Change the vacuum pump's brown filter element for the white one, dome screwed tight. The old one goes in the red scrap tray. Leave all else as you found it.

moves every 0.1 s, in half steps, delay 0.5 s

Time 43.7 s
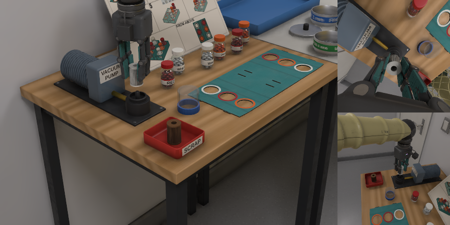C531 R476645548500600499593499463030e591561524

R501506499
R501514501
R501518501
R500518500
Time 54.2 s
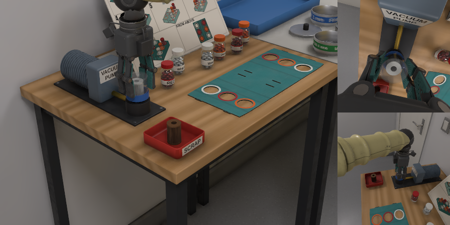C531 R476655548500600500581500559052e592572530

R501502499501606501500
R501502499501608501500
R501502499501608501500
R501502499501608501500e491474478
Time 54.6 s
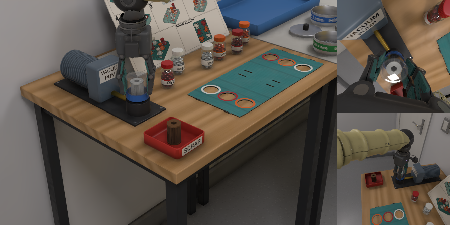C531 R476655548500600500599500484052e590568526

R501502499501610501500
R501502499501610501500
R501502499503608500500e485478472
R501502499503608500500
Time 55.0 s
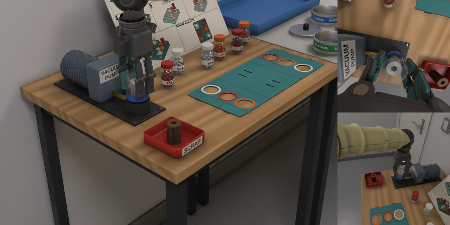C531 R476655548500600499556499417052e588563523

R501502499501610499500
R501502499501610499500
R501502499501608499500e482482467
R501502499500608500500
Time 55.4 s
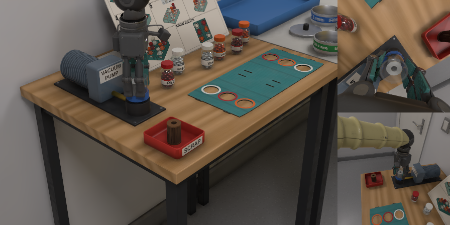C531 R476655548500600499467499406052e585557516

R501502499500610500500
R501502499500610500500
R501502499500608500500e479490464
R501502499500608500500
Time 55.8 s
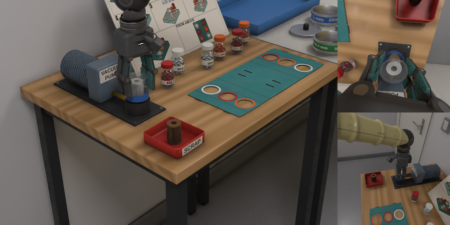C531 R476655548500600500408500461052e581553509

R501502499500608500500
R501502499500608500500e479496461
R501502499500608500500
R501502499500608500500
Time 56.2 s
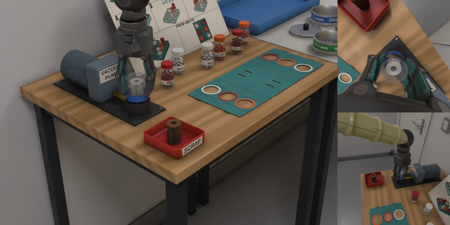C531 R476655548500600500406500533052e577550503

R501502499500600500500
R501500499500584500500e483502471
R501500499500556500500
R501500499500524500500
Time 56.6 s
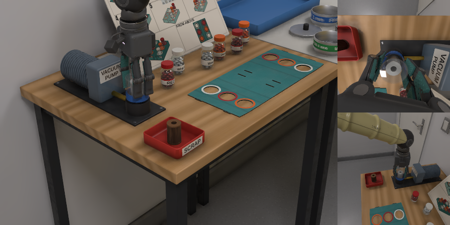C531 R477655548500600499461500592052e573549495

hold
hold
R501500499500498500515
hold
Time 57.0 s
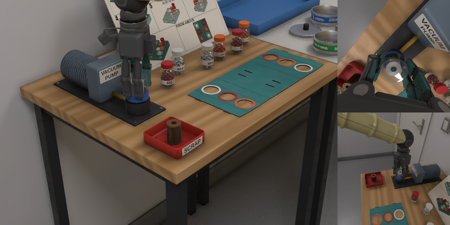C531 R477655548500600500533500594052e568549487

hold
R500500500
R500500500500492500500
R500500500501462499500
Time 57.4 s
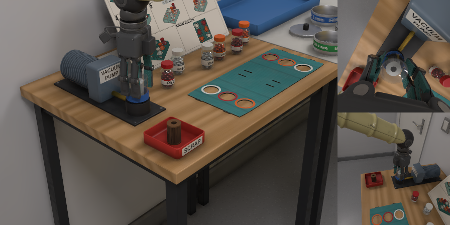C531 R477655548500600500543500590052e567549485

R500500500501428499500
R500500500500406500500e521496539
R501498501500396500500
R501498501499394499500
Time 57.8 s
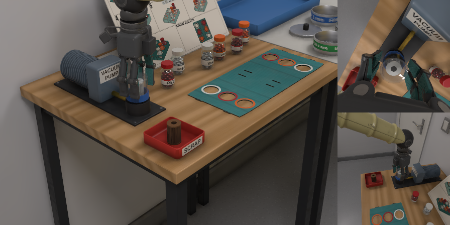C531 R477656548500600500543500590067e567549485

R501500499499392499500
R500500500500392500500e526506543
R500498500500392500500
R500498500499392499500
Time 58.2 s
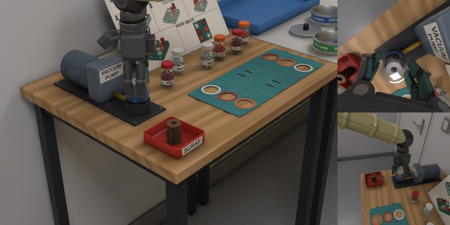C531 R477656548500600500486500599067e571549492

R500500500499392499500
R499502499500392500500e523514540
R500498500500392500500
R503498500500394500500
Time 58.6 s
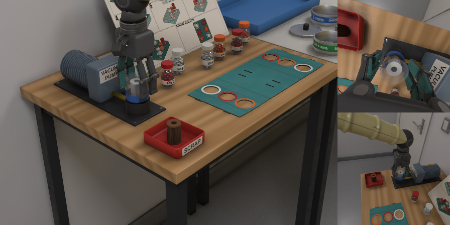C531 R477655548500600500417500556067e577550501

R500500497500392500500e520518535
R499500499500392500500
R500500500499392499500
R500500500500392497500e517524529
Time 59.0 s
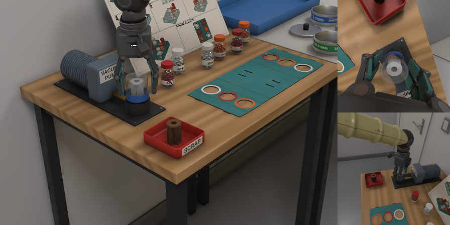C531 R477655548500600500401500486067e580552507

R500500500500392500500
R500500500500392500500
R501500499500392500500
R500500497500392500500e516524526
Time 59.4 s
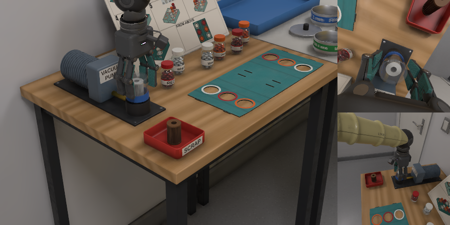C531 R477655548500600500443500418067e584556515

R500500500500392500500
R501500501500396500500
R499500499500396500500e508524518
R500500497501396499500
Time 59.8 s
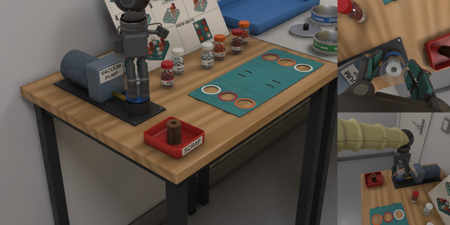C531 R477655548500600500533500406067e588561522

R500500500500398500500
R500498500499398499500e508524515
R501500499499396499500
R500502500500396500500
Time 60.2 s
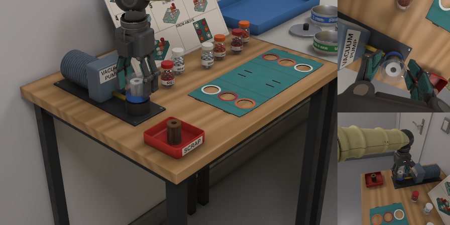C531 R477655548499600500587500450067e590565525

R500500500500398500500e507520512
R499498499500408500500
R500500500500420500460
R501500499500448500460
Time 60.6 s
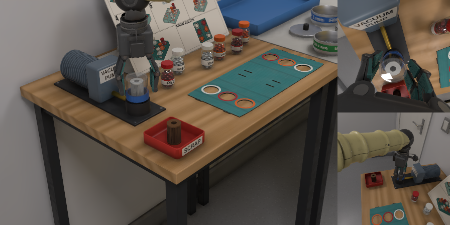C531 R477655548500600500593500537067e592572530

R501500499500480500460
R500500500500496500490
R500500500500502500490e500506503
R500500500500526500490e500500500
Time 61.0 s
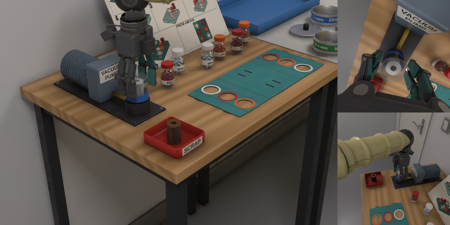C531 R477655548500600500550500586067e593574531

R500500500500560500500
R500500500500586500500e497486492
R500500500500598500500
R500500500500602500500e494482489
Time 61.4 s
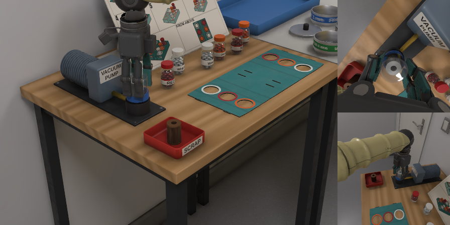C531 R477655548500600500529500596053e594576532

R501500501500604500500
R501500501500604500500
R501500501500604500500e495480487
R501500501501604501500
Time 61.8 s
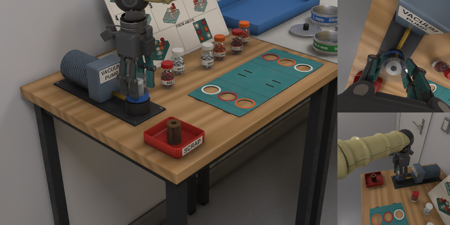C531 R477655548500600499571500571053e593573530

R503500503501604501500
R503500503501604501500e494478486
R504500501503604500500
R504500501501604499500
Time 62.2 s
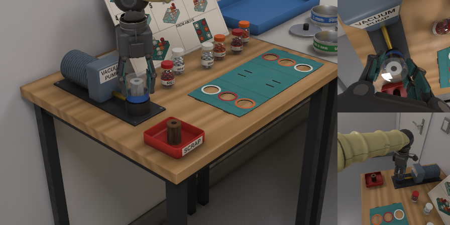C531 R476655548500600499600500509053e591569528

R504500501501606499500e492478479
R506500500501608499500
R506500500501608499500
R506502500501608499500
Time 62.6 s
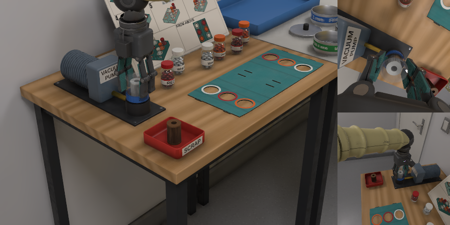C531 R476655548500600499576500435053e590565525

R506502500501608499500e486480474
R507502498501608499500
R507502498500610500500
R506502497500610500500
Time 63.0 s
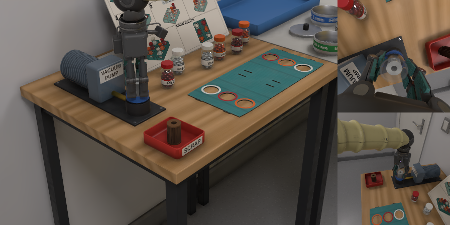C531 R476655548499600500495499400053e586559518

R506502497499608499500
R504502496500608500500e482486467
R504502496500608500500
R503502497500608500500
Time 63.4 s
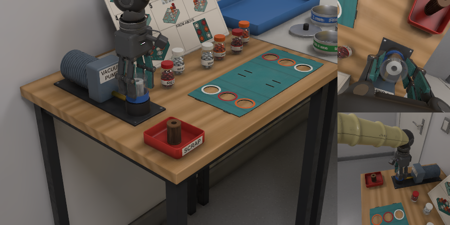C531 R476655548499600500423500436053e583554512

R503502497500608500500
R503502497500608500500e479490464
R501502496500608500500
R500502497500608500500
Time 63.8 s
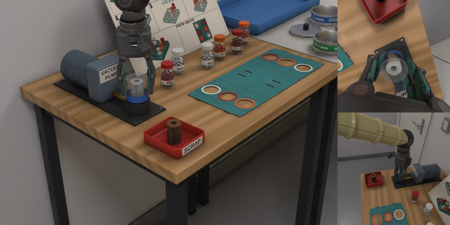C531 R476655548500600500400500504053e579552506

R500502497500610500500
R500502497500604500500e478500463
R499502499500590500500
R499502499500568500500
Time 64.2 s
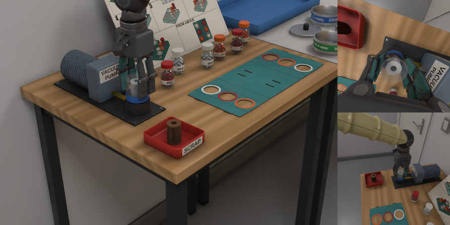C531 R477656548500600500444500583053e573549496

R499502499500536500500
hold
hold
R500502500500500500514
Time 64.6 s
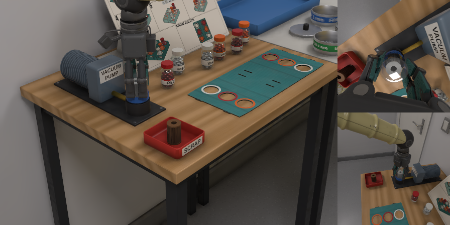C531 R477656548500600499512501599053e570549490

hold
hold
R500498500
R500498500500498500500
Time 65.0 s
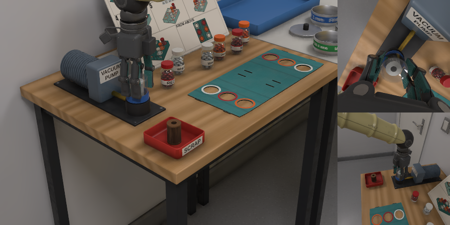C531 R477656548500600499543500590053e567549486

R500498500500474500500
R500500500500440500500
R500500500500414500500e521498533
R500500500500400500500
